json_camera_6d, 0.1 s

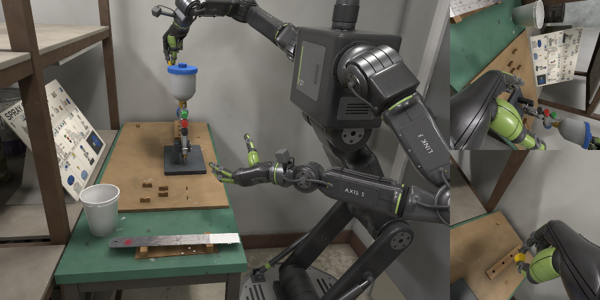R -197 -326 1213, -4 92 40, -54 -36 76, 2, tips 14 35 123, 19 59 125, 7 45 63, -10 43 56, -22 41 51. L 14 6 882, -49 -61 63, 76 -65 -4, 96, tips 15 13 123, 21 -106 124, 4 -107 125, -13 -107 122, -28 -104 102. Base. Camera 534, 4 -92 -40
{"right": {"position": [-0.197, -0.326, 1.213], "rotation": [-0.840, 0.180, -0.511, -0.540, -0.355, 0.763], "gripper": 0.002, "thumb": [0.014, 0.035, 0.123], "index": [0.019, 0.059, 0.125], "middle": [0.007, 0.045, 0.063], "ring": [-0.010, 0.043, 0.056], "little": [-0.022, 0.041, 0.051]}, "left": {"position": [0.014, 0.006, 0.882], "rotation": [-0.432, -0.461, -0.775, 0.760, -0.648, -0.038], "gripper": 0.096, "thumb": [0.015, 0.013, 0.123], "index": [0.021, -0.106, 0.124], "middle": [0.004, -0.107, 0.125], "ring": [-0.013, -0.107, 0.122], "little": [-0.028, -0.104, 0.102]}, "base": [0.000, 0.000, 0.000]}

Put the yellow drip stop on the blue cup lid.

{"right": {"position": [-0.178, -0.340, 1.155], "rotation": [-0.698, 0.256, -0.669, -0.715, -0.305, 0.629], "gripper": 0.000, "thumb": [0.018, 0.052, 0.117], "index": [0.019, 0.042, 0.118], "middle": [0.007, 0.044, 0.063], "ring": [-0.010, 0.043, 0.056], "little": [-0.021, 0.041, 0.051]}, "left": {"position": [0.014, 0.005, 0.882], "rotation": [-0.431, -0.460, -0.776, 0.761, -0.648, -0.038], "gripper": 0.096, "thumb": [0.015, 0.013, 0.122], "index": [0.021, -0.107, 0.123], "middle": [0.004, -0.107, 0.125], "ring": [-0.012, -0.106, 0.122], "little": [-0.028, -0.105, 0.103]}, "base": [0.000, 0.000, 0.000]}
